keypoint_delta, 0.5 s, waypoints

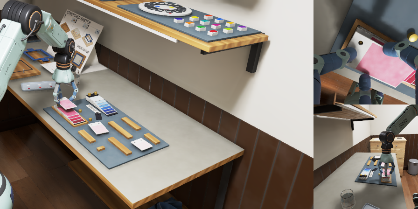R -350 766 1525, -2 100 2, 65 3 -76, 45, tips 0 -23 146, 31 17 147, -31 16 147. Base. Camera 833, 5 44 90, 99 -10 0

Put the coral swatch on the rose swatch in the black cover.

R499503497510501489490500511t500500500i486498497m514498497 B500500500
